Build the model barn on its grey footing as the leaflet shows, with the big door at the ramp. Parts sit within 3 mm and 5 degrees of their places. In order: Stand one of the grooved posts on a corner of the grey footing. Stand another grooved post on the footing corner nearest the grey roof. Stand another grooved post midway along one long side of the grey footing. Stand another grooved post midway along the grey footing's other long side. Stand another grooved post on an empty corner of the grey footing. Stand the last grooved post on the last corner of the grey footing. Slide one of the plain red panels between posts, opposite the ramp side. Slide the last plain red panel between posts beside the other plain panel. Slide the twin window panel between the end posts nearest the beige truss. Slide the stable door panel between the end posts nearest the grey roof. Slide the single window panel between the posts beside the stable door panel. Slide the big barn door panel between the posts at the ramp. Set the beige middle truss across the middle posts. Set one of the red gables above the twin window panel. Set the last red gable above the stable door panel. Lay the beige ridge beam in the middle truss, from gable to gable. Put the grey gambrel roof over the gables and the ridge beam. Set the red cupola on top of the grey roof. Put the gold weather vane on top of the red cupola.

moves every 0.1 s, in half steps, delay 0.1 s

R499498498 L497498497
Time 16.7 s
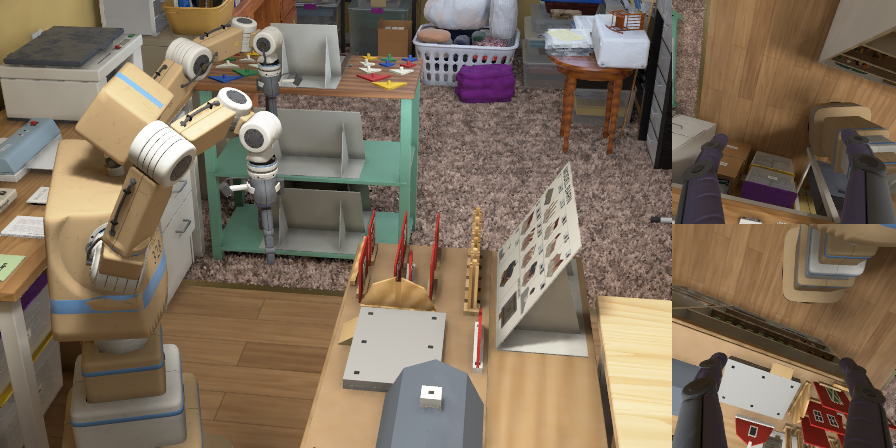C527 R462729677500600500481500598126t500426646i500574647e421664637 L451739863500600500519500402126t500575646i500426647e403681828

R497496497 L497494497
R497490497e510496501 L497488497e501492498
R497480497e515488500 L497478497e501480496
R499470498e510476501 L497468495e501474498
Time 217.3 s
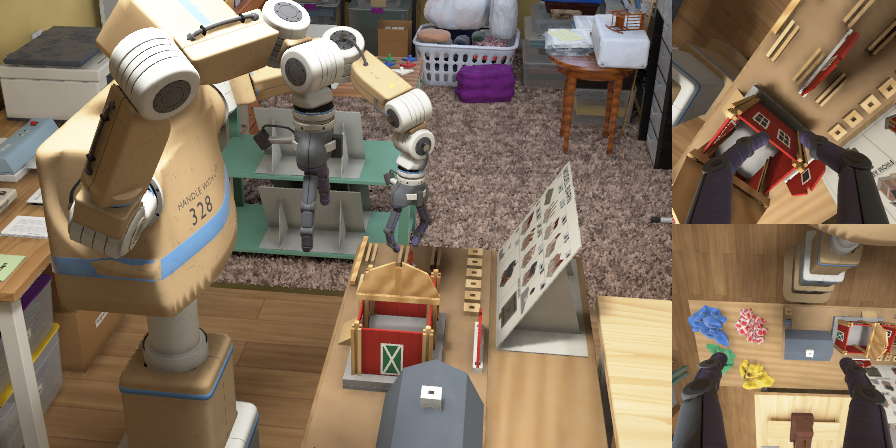C527 R492661568500600500515500599126t500426646i500574647e440597547 L535748707495600497585506552034t500525646i500475647e499651737

L507532561501538498500e495526515
L508530559501540498500e497526512
L506530556501538498500e496528507
L506532558501538498500e497530510
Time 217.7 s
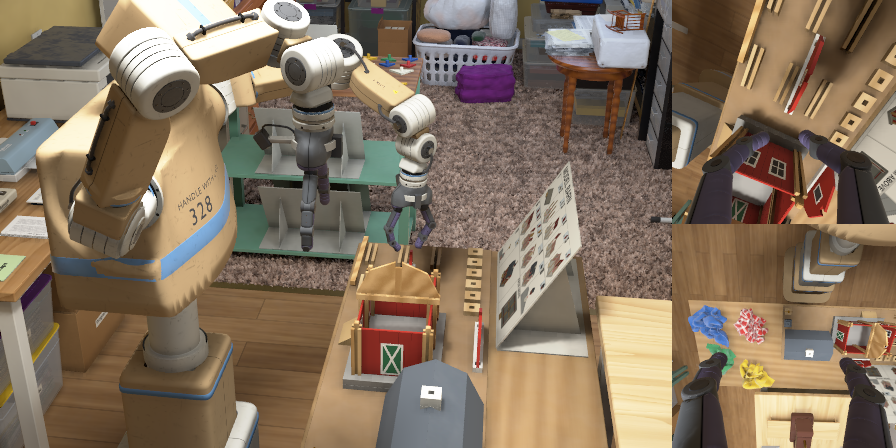C527 R492661568500600500515500599126t500426646i500574647e440597547 L537755721495600498596506526034t500525646i500475647e498657741

Re505502504 L508530559501538498500e498530506
L508530557501538498500e499530502
L504528551501534498500e501530502
L503518538501526498500e501518498
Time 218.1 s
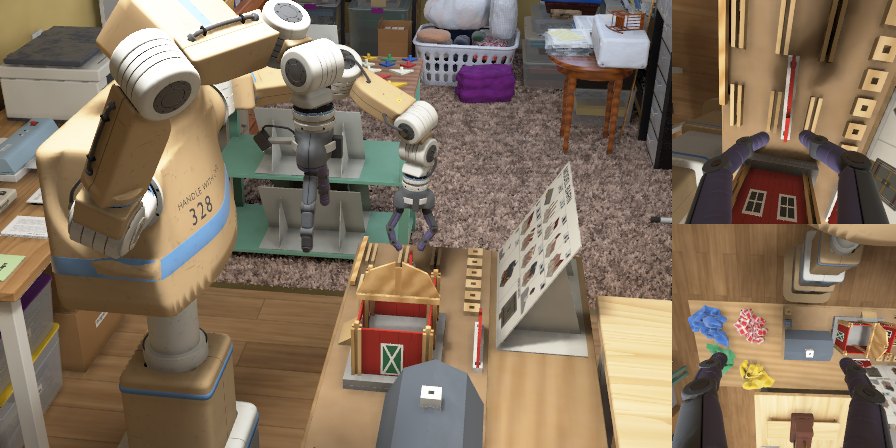C527 R492661568500600500515500599126t500426646i500574647e440597547 L539762732495600499600505501034t500525646i500475647e497662743

L500508521502514501500e503512490
hold
hold
L496496499501500498500
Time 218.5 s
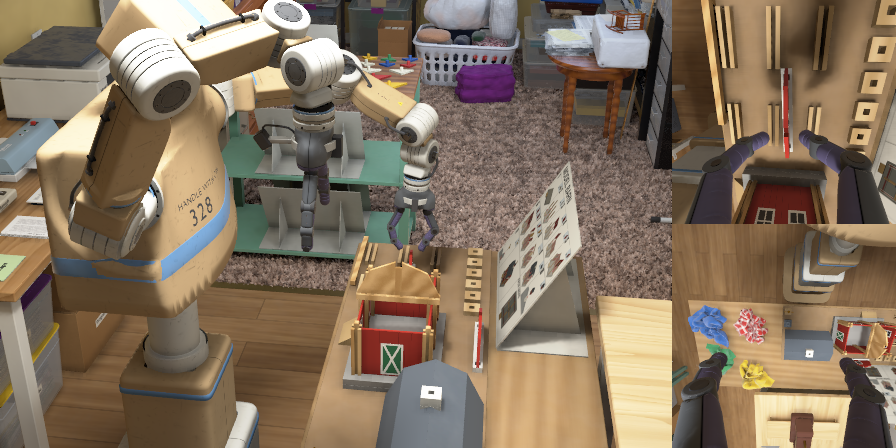C527 R492661568500600500515500599126t500426646i500574647e440597547 L539764736494600500600506492034t500525646i500475647e497664743

hold
hold
hold
hold
L497496495
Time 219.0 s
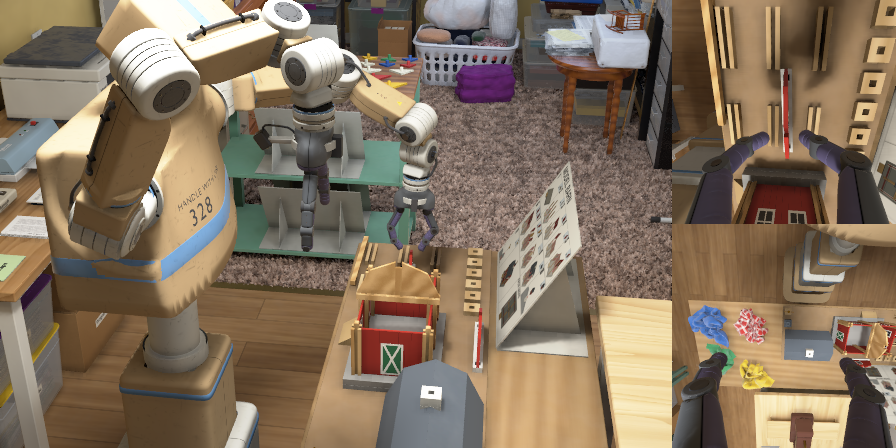C527 R492661568500600500515500599126t500426646i500574647e440597547 L539764736495600500600505492034t500525646i500475647e497664743

hold
hold
L497496497
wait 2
L496512499t500495500i500506500
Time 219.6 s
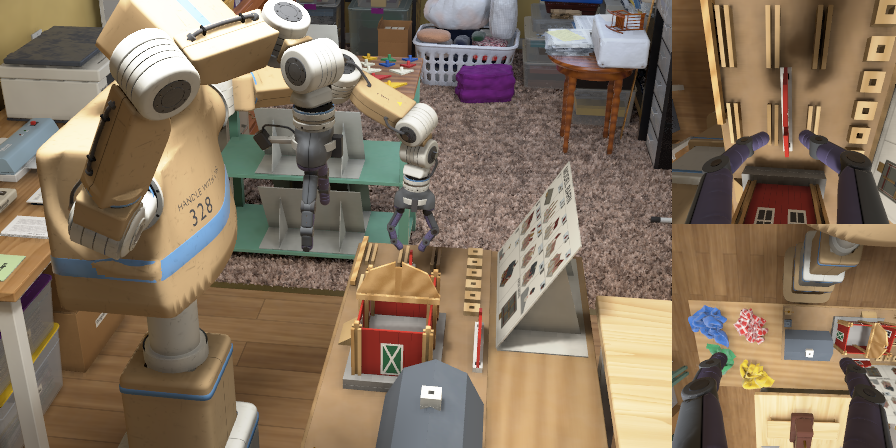C527 R492661568500600500515500599126t500426646i500574647e440597547 L539764736495600500600505492034t500525646i500475647e497664743

L496528499
L498536499t500495500i500506500
L501536498t500495500i500506500
L498532499t500495500i500506500
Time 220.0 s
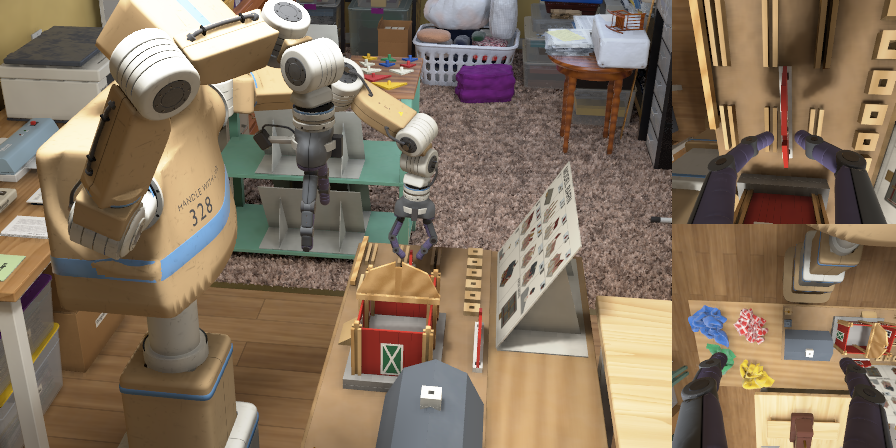C527 R492661568500600500515500599126t500426646i500574647e440597547 L540772736494600500600506492020t500519646i500482647e498670740

L496528499t500495500i500506500
L496516499500500500500t500495500i500506500
Lt500495500i500506500
Lt500495500i500506500
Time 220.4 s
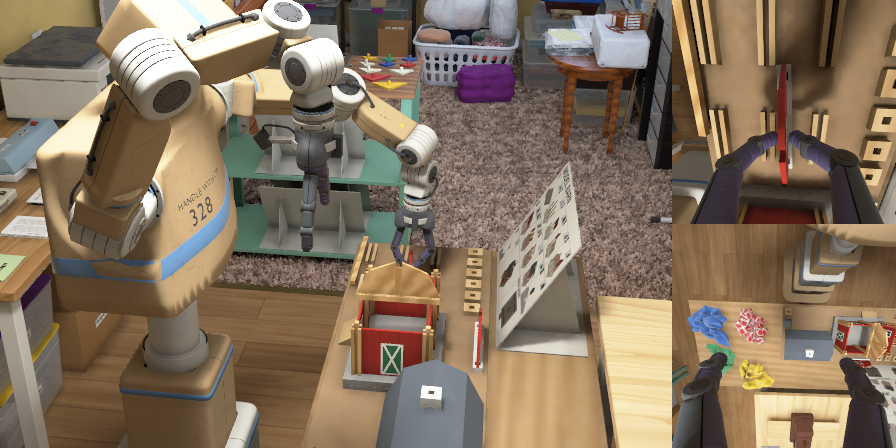C527 R492661568500600500515500599126t500426646i500574647e440597547 L540776736494600500600506492009t500513646i500488647e498673738

Lt500495500i500506500
Lt500499500i500502499
Lt500492496i500514493
Lt500483491i500526485
